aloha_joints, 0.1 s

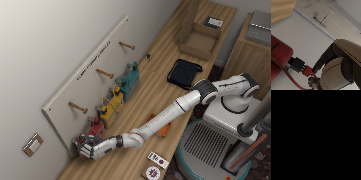R joints -62 60 60 43 -40 -107, 632 784 257, 99 12 0, -12 99 0, 2, tips 22 48 176, 23 81 178, 9 62 105, -14 57 94, -31 55 85. Torso joints 541. Camera 114 1022 1368, 34 -48 -81, -82 -57 0
[-1.075, 1.048, 1.041, 0.743, -0.691, -1.871, 0.02, 0.022, 0.048, 0.176, 0.023, 0.081, 0.178, 0.009, 0.062, 0.105, -0.014, 0.057, 0.094, -0.031, 0.055, 0.085, 0.541]

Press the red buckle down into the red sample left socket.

[-1.074, 1.051, 1.039, 0.741, -0.692, -1.868, 0.00, 0.021, 0.051, 0.176, 0.023, 0.076, 0.178, 0.009, 0.062, 0.105, -0.014, 0.057, 0.094, -0.030, 0.056, 0.085, 0.541]
